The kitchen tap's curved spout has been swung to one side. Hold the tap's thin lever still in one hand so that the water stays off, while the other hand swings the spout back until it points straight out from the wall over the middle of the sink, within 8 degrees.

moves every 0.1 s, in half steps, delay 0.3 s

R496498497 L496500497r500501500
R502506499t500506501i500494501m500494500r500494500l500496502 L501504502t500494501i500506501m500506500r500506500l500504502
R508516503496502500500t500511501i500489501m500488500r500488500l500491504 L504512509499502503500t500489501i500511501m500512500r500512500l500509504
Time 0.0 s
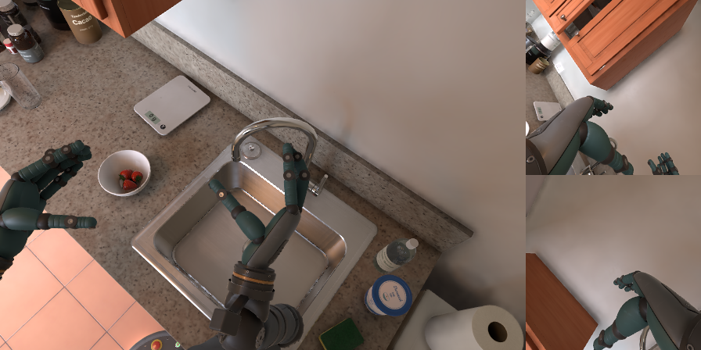C563 R502610309460483590589469534096t515488623i521606624m504606625r487607622l472604602e518690262 L442612303595497531531508405096t515512623i521394624m504394625r487393622l472396602e356647295

R517534512489502501500t500511501i500488501m500488500r500488500 L510526520499504503500t500488501i500512501m500512500r500512500
R528552517485504501500t500512500i500488500m500488500r500488500 L514540533498504505500t500487500i500512500m500512500r500512500l500504502
R538566524482504500500t500512500i500489500m500488500r500488500l501495503 L519550544496506506500t500497500i500501500m500501500r500506500l501505503
R545574525478506500500t500512500i500489500m500488500r500488500l501491503 L521558552497508508500t500489500i500505500m500503500r500506500l501507503
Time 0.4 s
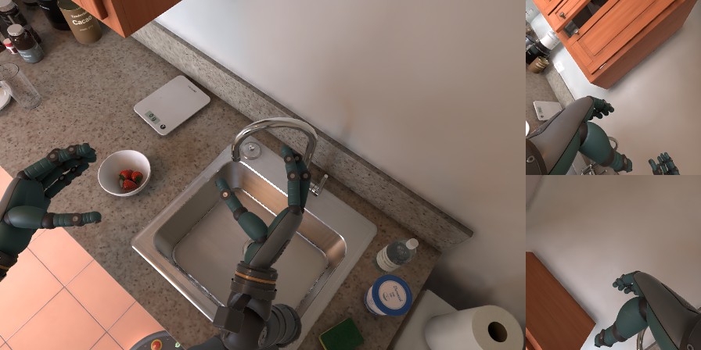C563 R503613310461485591589470534086t515496624i521597626m504598625r488598622l472598605e517692262 L443614305595498530530508405086t515504624i521403626m504402625r487402622l472402605e356648296

R548578526478506500500t500513500i500489500m500488500r500488500l501486503 L523562556497508508500t500497500i500502500m500503500r500502500l500508503e486548503
R550580525478506500500t500511500i500489500m500488500r500489500l500484501 L520562555497506508500t500496500i500504500m500505500r500504500
R552580524476506501500t500503500i500498500m500499500r500495500l500492500 L520562555497506508500i500503500m500505500r500502500
R552580524476506501500t501514498i500492499m500496499r500496500l500495500 L520562555497508508500t500490500i500504500m500502500
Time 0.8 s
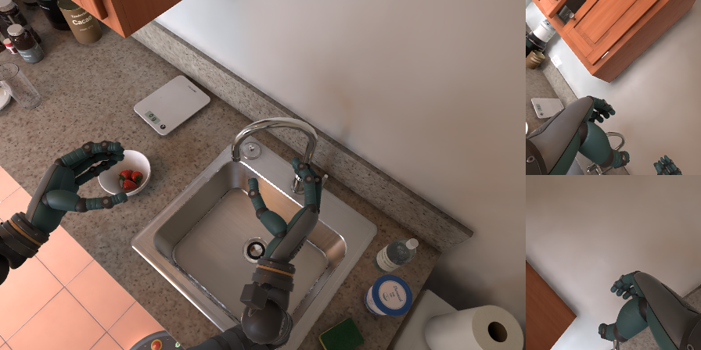C563 R513629316464499593591476535058t515510624i521583626m504583625r488583622l473589609e513701261 L448626315597504525524507403069t515493625i521410626m504408625r488411622l473409608e355658297

R550580525478506500500t500501500i500497500m500497500 L519562557495508509500t501477498i500511500m500505500
R550578525478506500500i500498500m500499500l500498500 L519562557495506509500t500497500i500502500m500502500e502524499
R550578525476506501500t500510498i500493499m500495499 L520562555497506508500t500509500i500498500m500501500e504516500
R550580525476506501500t500499500i500501500m500499500 L520560555497508508500m500499500e512516501
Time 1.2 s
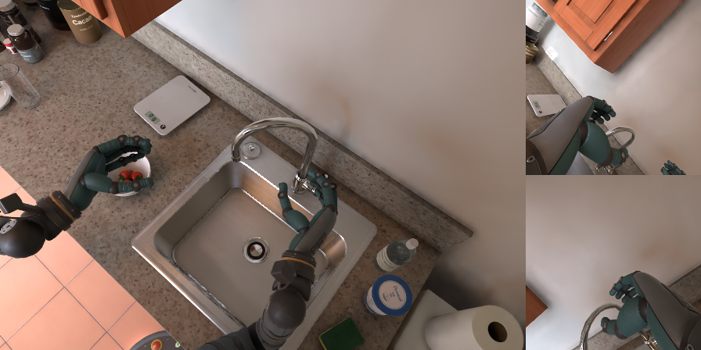C563 R525647322468515593592482535038t515522624i521574625m504576625r488575622l473577609e508710256 L454640328598511519518506402058t515487625i521415626m504413625r488414622l472412610e353668297

R551580526476506501500t500499500i500501500 L521560557495508509500e521516503
R550578529478508500500 L523560556497506508500e524510504
R548580530478508500500 L525562552497506508500
R546580531478506500500 L527562551497506508500
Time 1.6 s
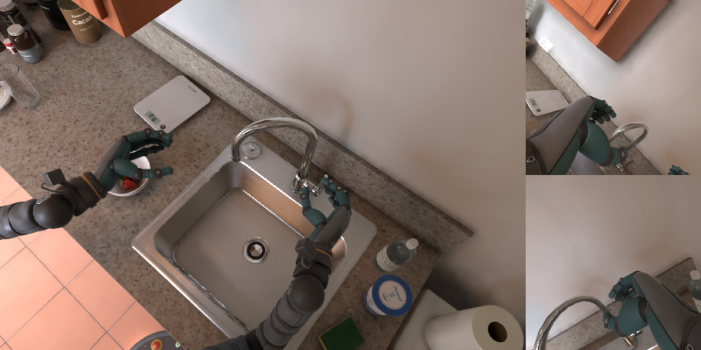C563 R537666328471531590593489534032t515525623i521571625m504572625r488574622l473576609e506713252 L459654341598518513512504401060t515490625i521415626m504415625r488414622l472412610e354672297

R543578533478506500500 L531558550497506508500
R537578535478506500500 L536556547495506509500
R529572537479506499500 L539548539497506508500
R519560540482506500500 L542540526499506507500
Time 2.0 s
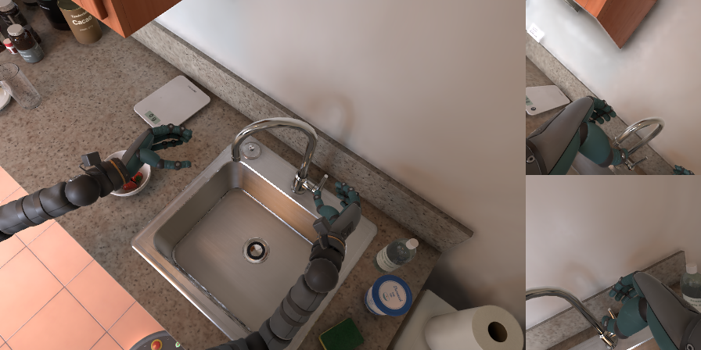C563 R548685335475547585595495531037t515521624i521573625m504573625r488574622l473576609e507713251 L465668354597524507507502400061t515492624i521415626m504415625r488414622l472412610e360674298

R507542532487504500500 L536528514498504505500
R500526522491504500500 L525514506
R496512511496502500500 L513504498499500503500e528486498
R495502503 Le515486499
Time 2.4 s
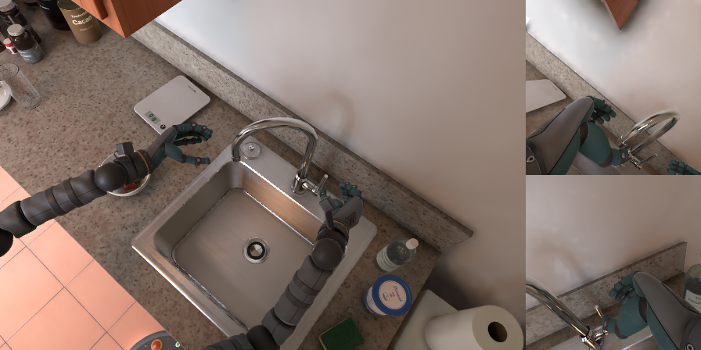C563 R554700344478559578596499528037t515521624i521573625m504573625r488574622l473576609e508711254 L475679362595530501501501400061t515492624i521415626m504415625r488414622l472412610e371672299

hold
hold
hold
hold
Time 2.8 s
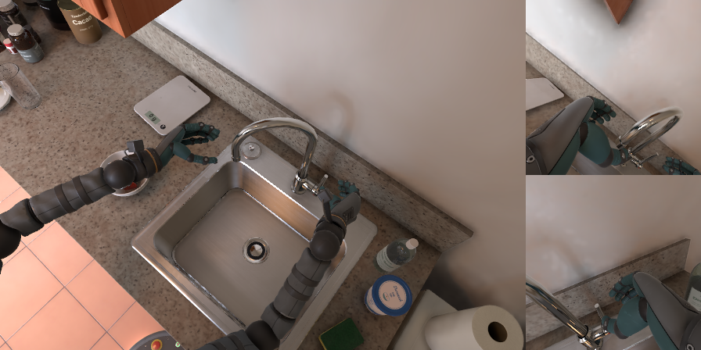C563 R554703347479561576596500527037t515521624i521573625m504573625r488574622l473576609e508710256 L477680363595531501501500400061t515492624i521415626m504415625r488414622l472412610e377669299

hold
R496496495 L495498489
L494498487
R496498495
hold
R498498496
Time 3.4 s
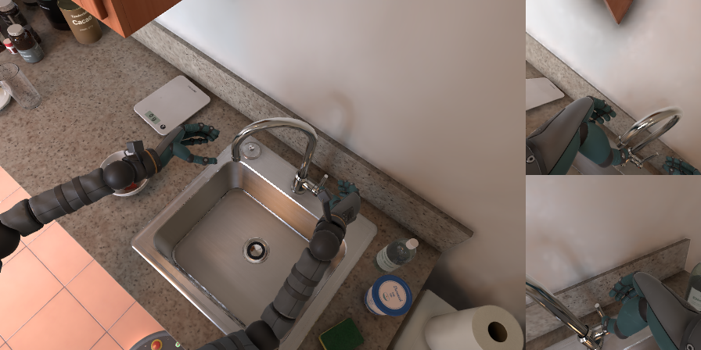C563 R554703347479561576596500527037t515521624i521573625m504573625r488574622l473576609e507710256 L477680362595531501501500400061t515492624i521415626m504415625r488414622l472412610e376669299

hold
R497500499t500504500i500495500m500495500r500495500l500495500 L502500495t500494500i500505500m500506500r500506500l500504500
R495506507 L511504495t500488500i500510500m500511500r500511500l500510500
R492512515i500495500m500495500r500495500 L520506495t500487500i500511500m500512500r500512500l500510499
R491518522t500503500i500495500m500495500r500495500l500495500 L529510495t500489500i500512500m500512500r500512500l500509499
R492520524t500503500i500495500m500495500r500495500l500495500 L530510494t500490500i500513500m500512500r500512500l500510500
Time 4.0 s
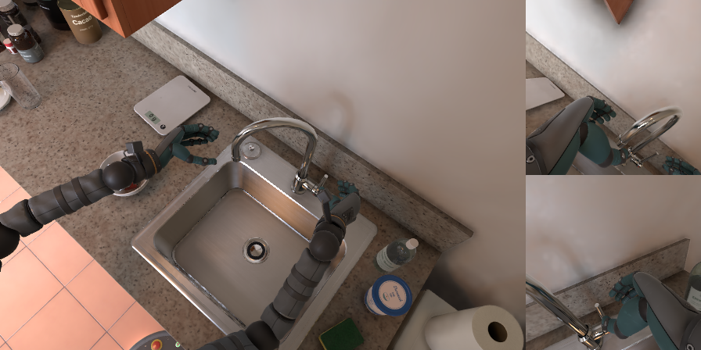C563 R554703347479561576596500527036t515521624i521572625m504572625r488573622l473575609e507710256 L477680362595531501501500400060t515491624i521416626m504416625r488415622l472414610e376669299

R491520522t500503500i500495500m500495500r500495500l500495500 L530510494t500491500i500512500m500511500r500512500l500513500
R489516519t500503500i500495500m500495500r500495500l500495500 L526508494t500491500i500507500m500506500r500505500l500506500
R490514516t500503500i500495500m500495500r500495500l500495500 L522506494t500496500i500504500m500504500r500504500l501506500
R493510512t500504500i500495500m500495500r500495500l500495500 L514504493t500496500
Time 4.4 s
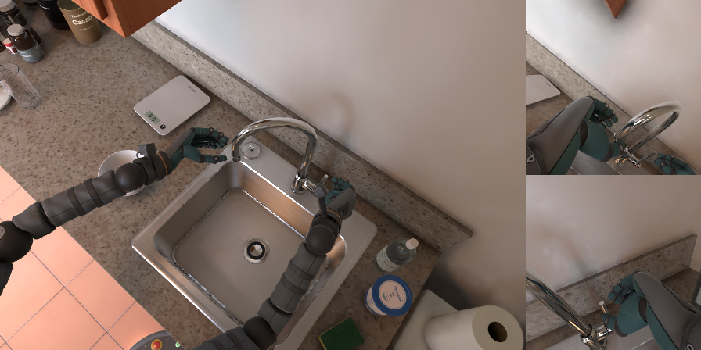C563 R552707352479561576596500527024t515526624i521565625m504565625r488566622l472568609e506711258 L484683362595531501501500400030t515477625i521431626m504431626r488430622l472427609e383670297

R495506507t500504500i500499500m500495500r500494500l500495500 L510502493t500496498i500505498m500502499r500507500l500508500
Rt500504500m500495500r500494500l500495500 L507500492t501488496i500508497m500502498r500507500
R496502500t500504501m500500499r500494500l500495500 Lt501486496m500503499
R496502500t500504501m500501500r500495500l500494500 Lt502483495i499508498
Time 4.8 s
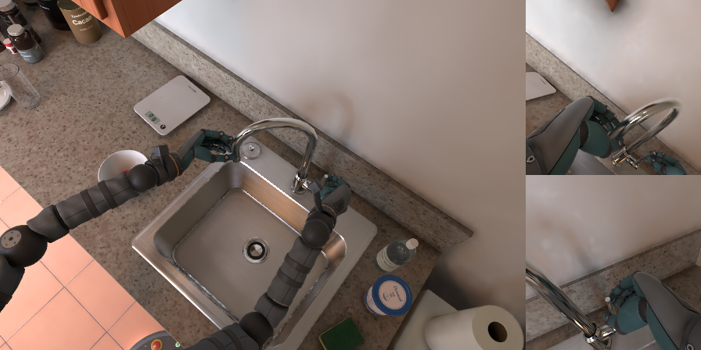C563 R551711356479561576596500527015t515529624i521560626m504559625r488560622l472562609e504711261 L489684362595531501501500400018t515471625i521437626m504438626r488438622l473436609e391670295

Rt499505500 L502500490t503476492i499512497m500505499r500503499
Rt499507500 Lt503475491i499512496m500505498
Rt500507500 Lt503476492i500513496m500506498r500504498l500501500
Rt501505498i500497499m500497498r500502500l500502500 Lt503479493i500512496m500505498
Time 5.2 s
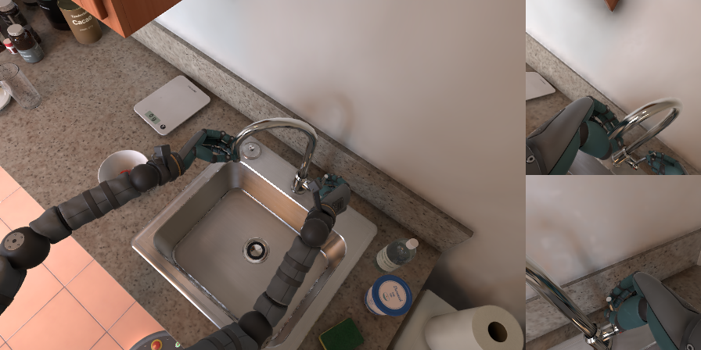C563 R551711356479561576596500527010t516534625i521560626m504559625r488553622l472556609e504711261 L490684363595531501501500400018t515471624i521438625m504439625r487443622l472442609e392670295

Rt502513494i500493497m500494497 Lt503481494i500511496
Rt502518492i499490497m500492497 Lt503483495i499509497m501504499r501503499
Lt502485496i499508497m501503499r501502499
Ri499493498 Lt502486496
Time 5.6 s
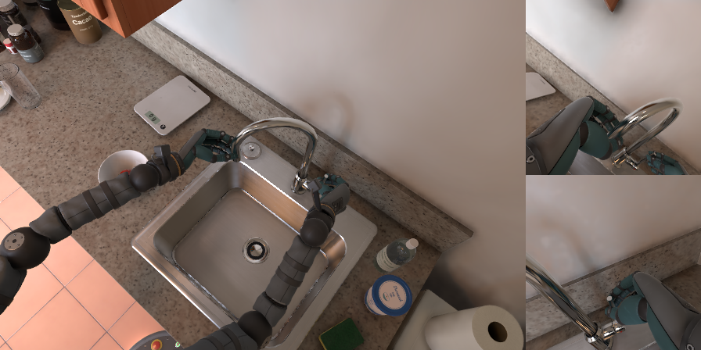C563 R551711356479561576596500527007t515538626i521560625m504560626r488552622l472553609e504711261 L489684363595531501501500400017t515471624i521439626m504439625r487444622l472443609e392670295

R502496495t501519492i500492497m501492497 Li499507498m500503499
Rt502521491i500491497 Lr500501500
Rt502524489i500490496m501491496 Lt502483495i500509498
Lt503481495i500510497m500504499r500502499
hold
L502500486t503483495
L505500478i499509497m500503499e496500502
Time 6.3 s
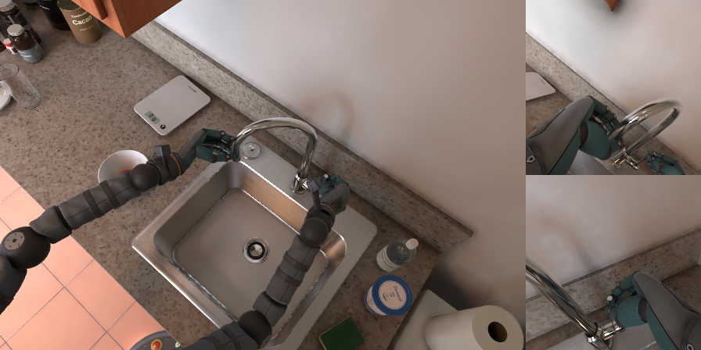C563 R551711357478561576596500527003t516540624i521556625m504559625r488553622l472555609e504711261 L489684363595531501501500400017t515471624i521439626m504439625r487444622l472443609e393670295

L506500466499504498500t502485496i499508497r501501500e487502504
L510500448499508498500t502486496e481512507
L516500437500508500500i500508498e479522503
L521500430500508500500t502485496e485522501
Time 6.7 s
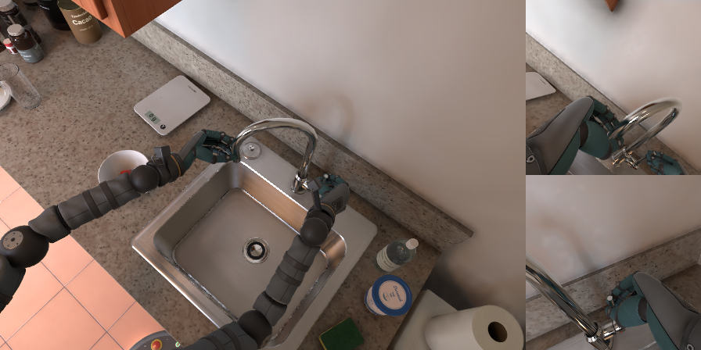C563 R550711357478561576596500527003t516540624i522556625m504559625r488553622l472555609e504711261 L490684362595531501501500400017t515471624i521439626m504439625r487444621l472443609e392669295

L524498431499510498500t502482495i500508498
L528498433499510498500t501483495
L529498437499510498500t500484496i499507498m500502500e510500497
R503496492 L534498437499510498500t500485496i499506498e516490497
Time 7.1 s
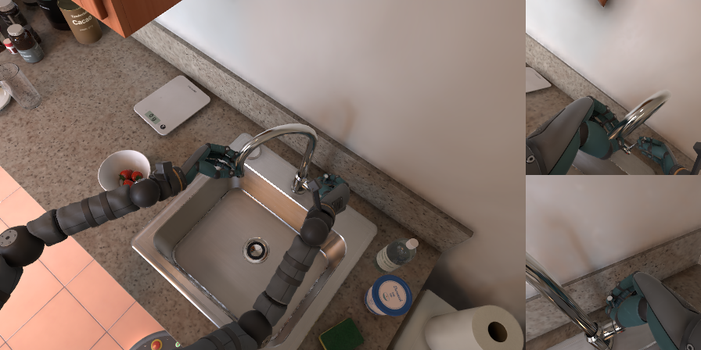C563 R551711357478561576596500527003t516540624i522556625m504559625r488553622l472555609e504711261 L493685350595531496496500400018t516472625i521439626m504439625r488444622l472443609e387673296

L536498442500510500500t500486496
L535498449500510500500t500488497i500505499m500501500
L534500459499508498500t499489497
R502496495 L525500470499506498500
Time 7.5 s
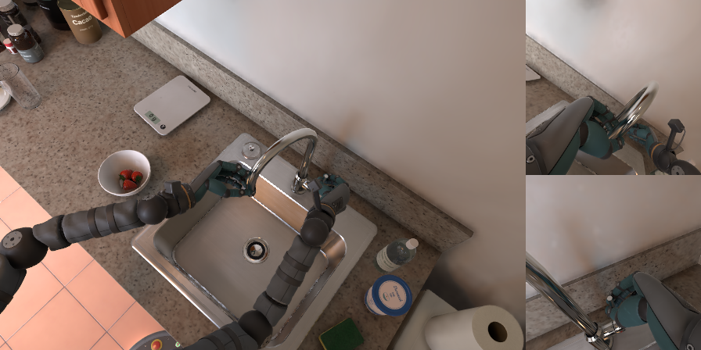C563 R551711357478561576596500527003t516540624i522556625m504559625r488553622l472555609e504711261 L500684338595531490489500401018t517472625i520439626m504439625r488444622l472443609e389674296

L516500479500504500500t499490497
Lt500492498i500505498
Lt500492498
hold
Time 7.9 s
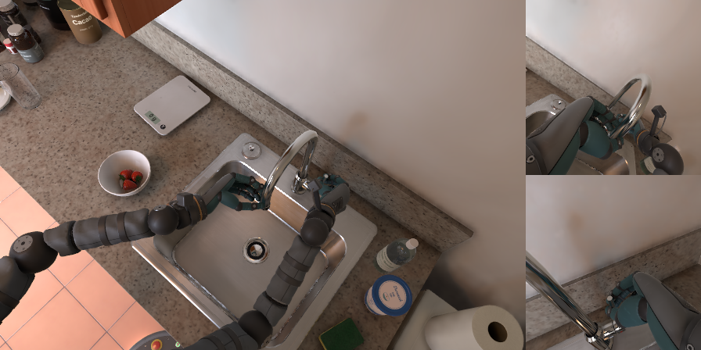C563 R551711357478561576596500527003t516540624i522556625m504559625r488553622l472555609e504711261 L507684330594531485484500401017t516471624i521438626m504439626r488445621l472443609e394675294

Lt500490497i500507498m500502499
L496498497t501488497i500508498
Lt501487497m500503499
R503496492t500512495i499495498m500495498 Lt500494499i500504499m500501500
Rt500499500i500499500m500499500 Lt500501500i500499500m500499500
R502494490i500501500m500501500r500501500l500501500 L494498496m500498500r500499500l500499500
R501492488t500499500i500502500m500502500r500502500l500502500 L492498497t500501500i500498500m500497500r500498500l500498500
R503490488t500500499i500502500m500503500r500503500l500503500e509494496 L488496497t500501500i500497500m500497501r500497500l500497500
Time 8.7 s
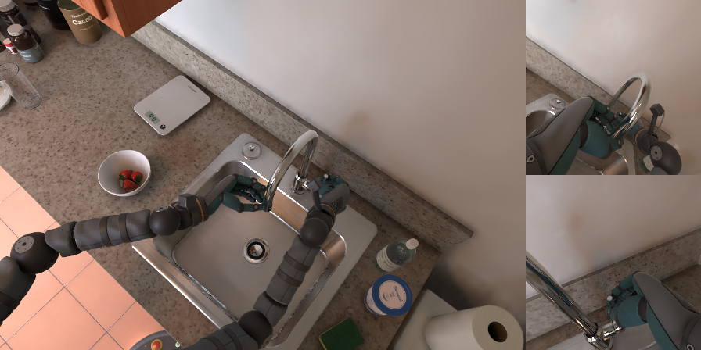C563 R551711357478561576596500527003t516539624i522556625m504559625r488553622l472555609e504711261 L508684330594531484484500401016t515470624i521439626m504440625r488445621l472443609e395674293

R502486486t500499499i500502499m500504500r500504500l500504500 L483494497t500503500i500496500m500497501r500496500l500496500
R502480477t500491499i500509500m500508500r500511500l500509500 L471490501t500508500i500491500m500490500r500491500l501491500
R505470464t499484500i500514500m500513500r500515500l499515500 L455486504t500513500i500487500m500487500r500480500l499482500
R509462454t499481500i499518501m500514500r500518500l501515500 L440482505t500516500i500484500m500483500r500483501l500478500
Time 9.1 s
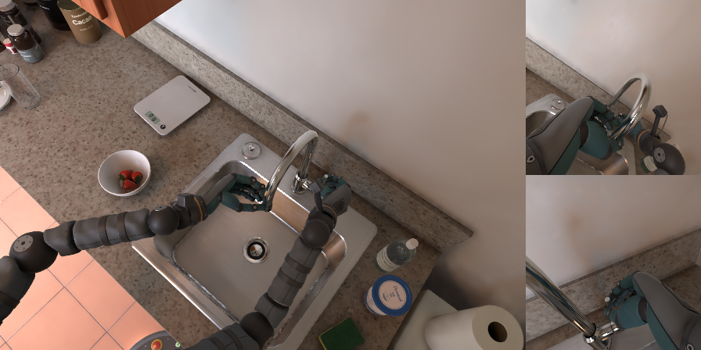C563 R552711355479561576596500527010t516535625i522560625m503561625r488555622l472557609e505711260 L507684330594531485484500401020t515472624i521436626m504437625r488443621l472441609e393675294

R510454444t499482500i499518500m501516500r500519500l500516500 L429478506t500518500i500483500m500484500r500481501l500478499e435478516
R511452441i499511500l501512500 L430476507t500511500m500487500r500486500l501486499e440472514
R513456445i500505500m500505500 L435478507i500493499m500492499r499488499
R510466457m500501500l501506500 L446482504l501499500
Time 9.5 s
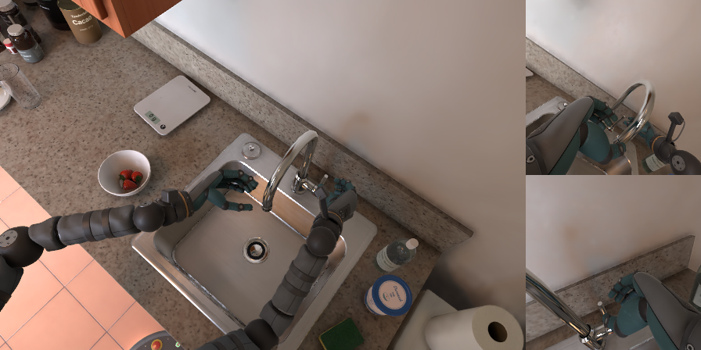C563 R553705348479561576596500527036t515522624i522573625m503574625r487570622l472571610e507711256 L498681331594531485484500401046t515484625i521423626m504424626r488426622l472424610e384674297

R506476471 L463488502
R503486483 L480492501l500499500
hold
R498498496
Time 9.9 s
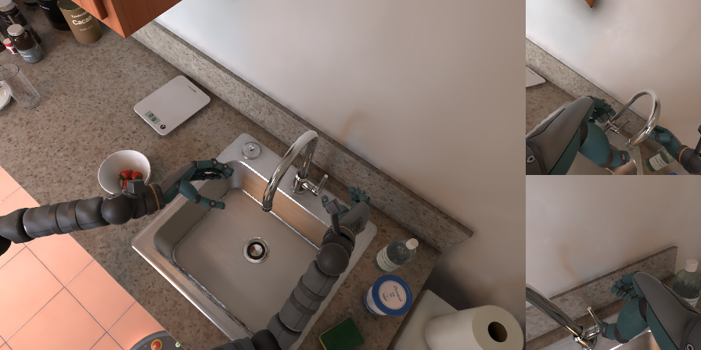C563 R556696337479561576596500527058t515510624i521584625m504583625r487583622l472584610e511709251 L484677333594531485484500401069t515495625i521411625m504411625r487411621l473410609e371670299

hold
hold
L496498495
R496498497
R495498498
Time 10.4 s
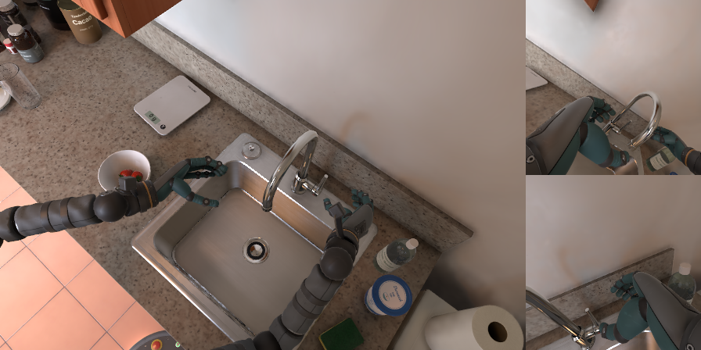C563 R557694335479561576596500527059t515510624i521584625m504583625r487583622l473586610e511708251 L482676334594531485484500401070t515495625i521411625m504410625r487410621l473409608e369669299

hold
hold
hold
hold
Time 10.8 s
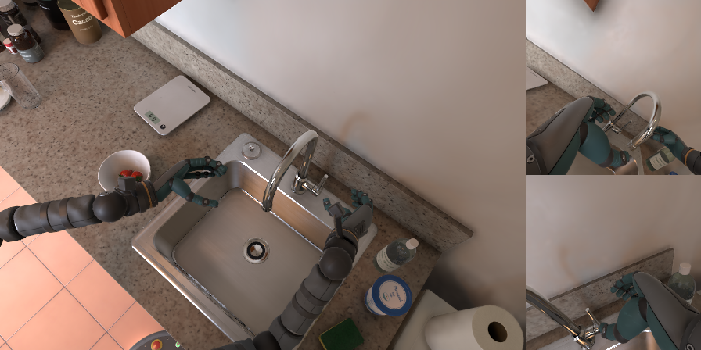C563 R557694335479561576596500527059t515510624i521584625m504583625r487583622l473586610e511709251 L482676334594531485484500401070t515495625i521411625m504410625r487410621l473409608e368669299

hold
hold
hold
hold
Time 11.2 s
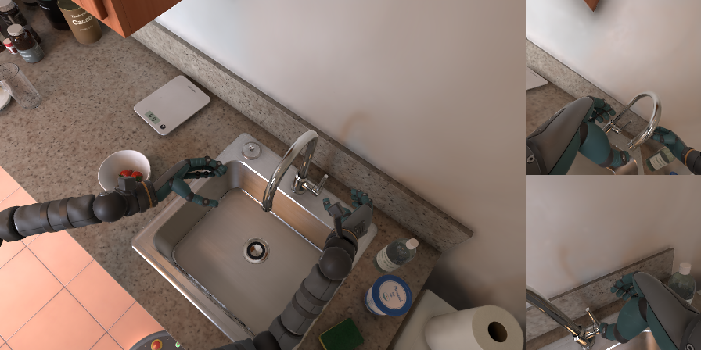C563 R557694335479561576596500527059t515510624i521584625m504583625r487583622l473586610e511709251 L482676334594531485484500401070t515495625i521411625m504410625r487410621l473409608e368669299

hold
hold
hold
